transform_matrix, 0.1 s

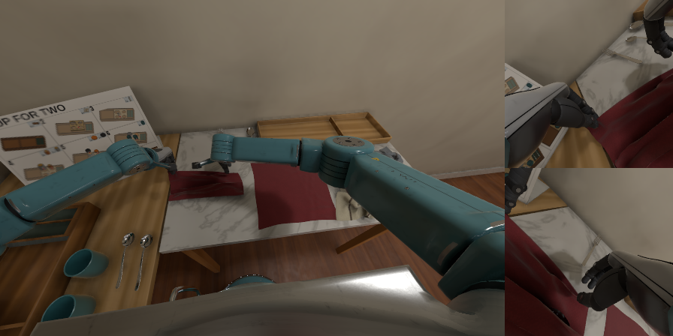R 536 39 885, -4 0 -100, 100 0 -4, 18, tips 15 30 124, 22 64 125, 4 63 125. L 536 236 900, 0 0 -100, -100 0 0, 0, tips 14 -42 126, 22 -51 126, 9 -53 126. Base. Camera 127 -9 1401, 60 -8 -79, -13 -99 0
right matrix: -0.001 0.999 -0.042 0.536 1.000 0.001 -0.005 0.039 -0.005 -0.042 -0.999 0.885; gripper: 0.018; thumb: 0.015 0.030 0.124; index: 0.022 0.064 0.125; middle: 0.004 0.063 0.125
left matrix: 0.001 -1.000 0.005 0.536 -1.000 -0.001 0.000 0.236 0.000 -0.005 -1.000 0.900; gripper: 0.000; thumb: 0.014 -0.042 0.126; index: 0.022 -0.051 0.126; middle: 0.009 -0.053 0.126
base: 0.000 0.000 0.000

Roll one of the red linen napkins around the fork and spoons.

right matrix: -0.001 1.000 -0.023 0.535 1.000 0.001 0.002 0.046 0.002 -0.023 -1.000 0.890; gripper: 0.025; thumb: 0.016 0.026 0.125; index: 0.021 0.068 0.125; middle: 0.004 0.067 0.125
left matrix: 0.002 -1.000 0.004 0.532 -1.000 -0.002 0.000 0.235 0.000 -0.004 -1.000 0.905; thumb: 0.020 -0.083 0.105; index: 0.019 -0.026 0.113; middle: 0.005 -0.039 0.118
